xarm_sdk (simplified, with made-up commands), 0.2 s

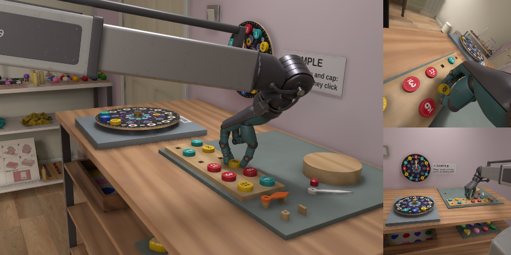R 703 -106 35, -1 0 -100, -26 97 1, 23, tips 15 27 121, 25 65 123, 6 65 123, -8 29 69, -16 30 60. Base. Camera 137 -738 350, 55 79 -27, 82 -57 2
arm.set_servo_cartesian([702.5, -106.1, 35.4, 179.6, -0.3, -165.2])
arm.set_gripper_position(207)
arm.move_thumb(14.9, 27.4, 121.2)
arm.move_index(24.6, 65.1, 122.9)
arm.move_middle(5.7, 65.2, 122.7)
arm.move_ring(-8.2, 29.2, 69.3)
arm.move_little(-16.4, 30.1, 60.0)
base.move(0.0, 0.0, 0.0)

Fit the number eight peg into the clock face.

arm.set_servo_cartesian([703.2, -106.0, 46.3, 179.6, -0.4, -165.2])
arm.set_gripper_position(72)
arm.move_thumb(16.9, 44.3, 115.5)
arm.move_index(22.7, 53.8, 120.1)
arm.move_middle(5.4, 55.9, 119.0)
arm.move_ring(-8.2, 28.4, 66.1)
arm.move_little(-16.3, 30.2, 59.0)
base.move(0.2, -0.1, 0.0)
